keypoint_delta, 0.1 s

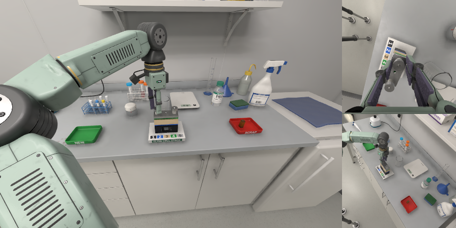R -57 271 442, 0 100 0, -42 0 91, 33. Base. Camera 419, 0 57 82, 100 0 0

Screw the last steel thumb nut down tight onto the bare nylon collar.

R500500500494500513507500487 B500500500
